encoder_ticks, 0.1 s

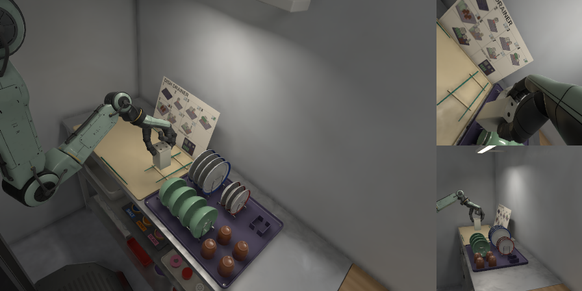R joints -22 -8 121 -30 -80 9, 503 57 1025, 5 -37 -93, 100 5 4, 51, tips 20 20 149, 31 90 150, 8 90 150, -14 52 67. Torso joints 832. Base. Camera 60 -622 1729, 59 51 -63, 74 -65 16
1795,1962,3427,1709,1134,2148,51,20,20,149,31,90,150,8,90,150,-14,52,67,832,0,0,2048

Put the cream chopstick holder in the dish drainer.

1895,1970,3474,1757,1133,2037,36,21,37,146,31,82,148,8,82,148,-14,52,67,832,0,0,2048
